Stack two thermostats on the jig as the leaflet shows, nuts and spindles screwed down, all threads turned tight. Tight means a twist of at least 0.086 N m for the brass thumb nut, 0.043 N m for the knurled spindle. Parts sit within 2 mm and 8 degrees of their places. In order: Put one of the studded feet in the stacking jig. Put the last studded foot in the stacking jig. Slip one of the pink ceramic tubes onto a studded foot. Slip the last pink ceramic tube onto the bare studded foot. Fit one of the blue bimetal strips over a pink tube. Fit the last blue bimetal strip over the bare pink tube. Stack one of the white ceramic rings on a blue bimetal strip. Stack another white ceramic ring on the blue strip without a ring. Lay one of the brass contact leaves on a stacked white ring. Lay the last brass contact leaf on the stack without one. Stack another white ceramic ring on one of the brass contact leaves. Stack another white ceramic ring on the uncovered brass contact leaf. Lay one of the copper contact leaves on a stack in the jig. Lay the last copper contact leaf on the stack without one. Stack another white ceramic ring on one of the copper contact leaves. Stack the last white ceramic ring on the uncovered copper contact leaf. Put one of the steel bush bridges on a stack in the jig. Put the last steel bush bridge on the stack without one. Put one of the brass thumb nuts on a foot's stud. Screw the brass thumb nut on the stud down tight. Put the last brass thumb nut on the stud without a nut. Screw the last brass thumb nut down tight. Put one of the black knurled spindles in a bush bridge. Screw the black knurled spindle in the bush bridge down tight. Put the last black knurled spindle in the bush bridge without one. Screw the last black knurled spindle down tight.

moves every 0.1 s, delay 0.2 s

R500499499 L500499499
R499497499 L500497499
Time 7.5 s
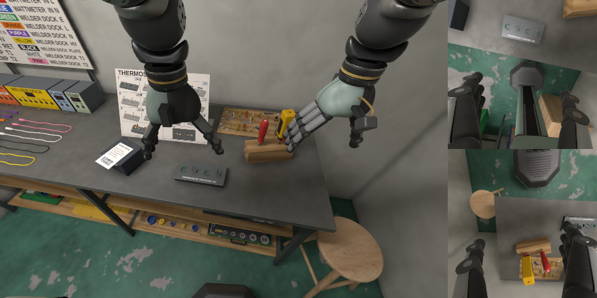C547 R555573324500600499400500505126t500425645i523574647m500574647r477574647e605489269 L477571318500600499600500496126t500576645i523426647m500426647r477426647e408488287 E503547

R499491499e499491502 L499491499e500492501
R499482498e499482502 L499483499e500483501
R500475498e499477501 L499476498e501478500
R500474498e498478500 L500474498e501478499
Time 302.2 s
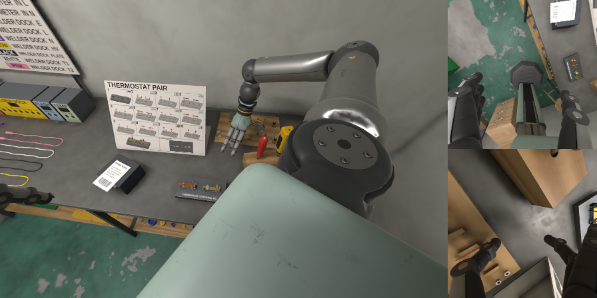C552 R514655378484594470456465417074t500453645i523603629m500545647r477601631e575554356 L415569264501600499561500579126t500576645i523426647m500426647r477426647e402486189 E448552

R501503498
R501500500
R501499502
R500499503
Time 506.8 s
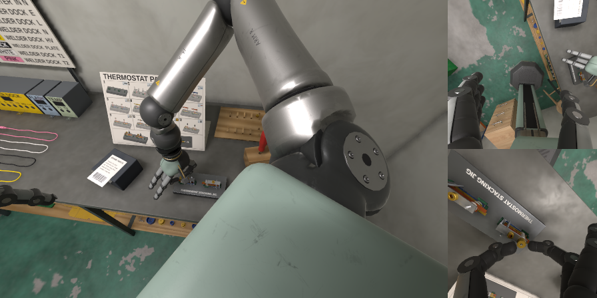C552 R461647330500600499419500441014t500483629i523603629m500515631r477602629e507522359 L415570264501600499561500579126t500576645i523426647m500426647r477426647e401486190 E448552

Rt500498499m500494499
Rt500504497i500498502m500492495r500498502
Rt500510493i500494505m500484489r500494505
Rt500515490m500479484
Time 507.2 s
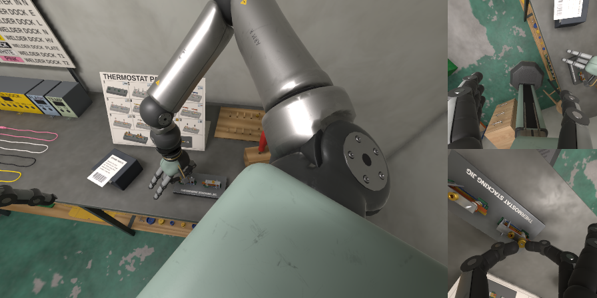C552 R461647330500600499419500441008t500485630i523603629m500511632r477602629e507522359 L415570264501600499561500579126t500576645i523426647m500426647r477426647e401486190 E448552

Ri500494505r500494505
Rt500516490i500494505m500477484r500494505
Ri500493505r500493505
Ri500493505r500493505
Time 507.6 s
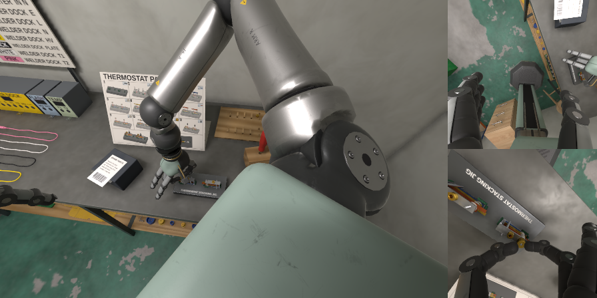C552 R461647330500600499419500441008t500485630i523597634m500510631r477597634e507522359 L415570264501600499561500579126t500576645i523426647m500426647r477426647e401486190 E448552

hold
Ri500495503m500477483r500496503
R501500499500501500500
R501500499500504500500r500499500
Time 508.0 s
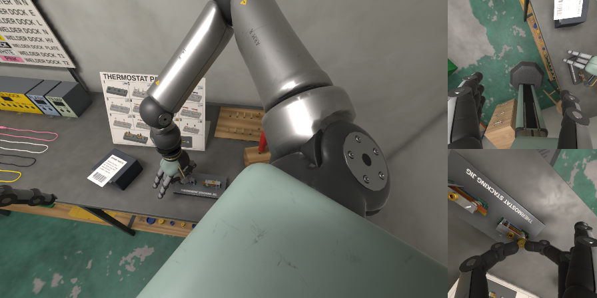C552 R461647330500600499419500441008t500485630i523589640m500511631r477589640e507522359 L415570264501600499561500579126t500576645i523426647m500426647r477426647e401486190 E448552

R501500499500507500500i500497502r500501499
R500500499500509501500
R501500499500508501500
R501500499500508500500i500500499
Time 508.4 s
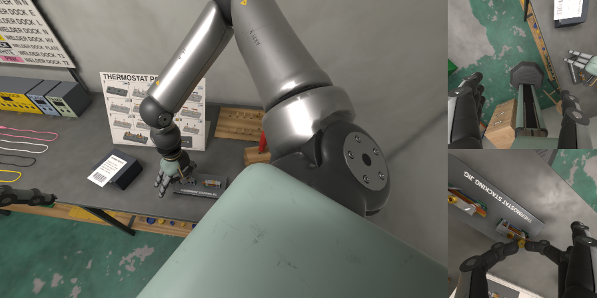C552 R461647330500600499416500446008t500485630i523585642m500511631r477585643e507522359 L415570264501600499561500579126t500576645i523426647m500426647r477426647e401486190 E448552

R500500499500508500500
R500500499500509500500i500499500
R501500499500507500500i500496502
R501500499500505500500
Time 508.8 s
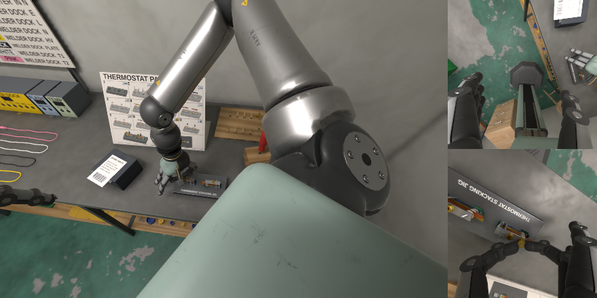C552 R461647330500600500410500456008t500485630i523583643m500511631r477584643e507523359 L415570264501600499561500579126t500576645i523426647m500426647r477426647e401486190 E448552

R501500499500504500500
R501500499500503500500i500497501
R501500499500503500500
R500500499500503500500
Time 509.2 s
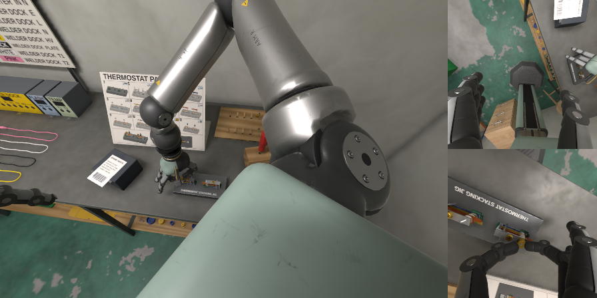C552 R461647330500600500407500464008t500485630i523580644m500511631r477584643e507523360 L415570264501600499561500579126t500576645i523426647m500426647r477426647e401486190 E448552

R500500499500504500500
R501500499500506500500
R501500500500508500500
R501500499500508500500
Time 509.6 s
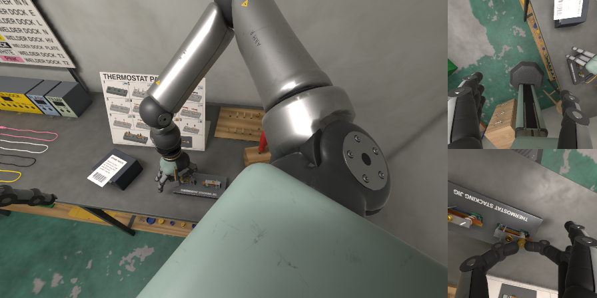C552 R461647330500600500405500468007t500485630i523578645m500511631r477584643e507523360 L415570264501600499561500579126t500576645i523426647m500426647r477426647e401486190 E448552

R500500499500507501500
R501500499500505501500
R501500499500503500500
R500500499500503500500
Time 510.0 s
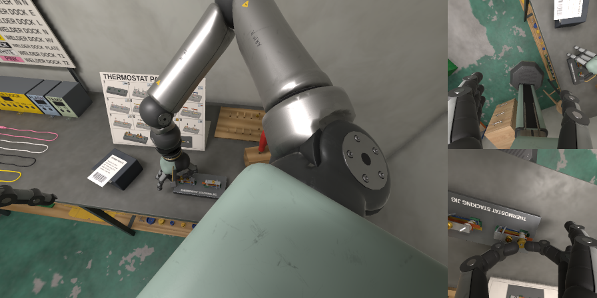C552 R461647330500600500402500479007t500486630i523578645m500511631r477584643e508524360 L415570264501600499561500579126t500576645i523426647m500426647r477426647e401486190 E448552

R500500499500503500500
R500500499500503500500
R500500499500503500500
R501500499500503500500
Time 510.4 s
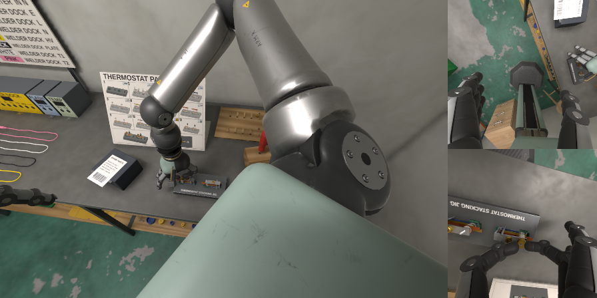C552 R461647330500600499401500483007t500486630i523578645m500511631r477584643e508524360 L415570264501600499561500579126t500576645i523426647m500426647r477426647e401486190 E448552

R501500499500503500500
R501500499500503500500
R501500499500503500500
R501500499500503501500
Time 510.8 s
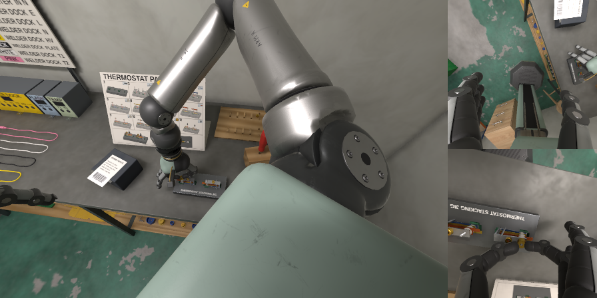C552 R461647330500600499401500487007t500486630i523578645m500511631r477584643e508524360 L415570264501600499561500579126t500576645i523426647m500426647r477426647e401486190 E448552

R501500499500504501500
R500500499500506500500
R500500499500508500500
R501500499500508500500
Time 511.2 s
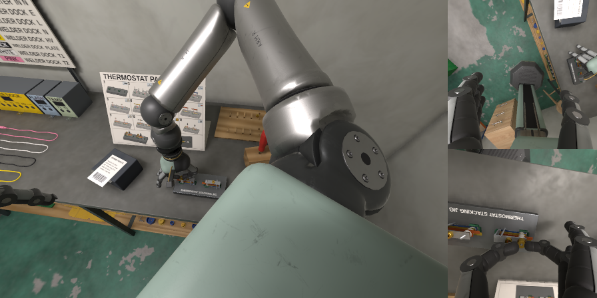C552 R461647330499600499400499492007t500486630i523578645m500511631r477584643e509524360 L415570264501600499561500579126t500576645i523426647m500426647r477426647e401486190 E448552

R501500499500508500500
R501500499500508500500
R501500499500507500500
R501500499500505500500
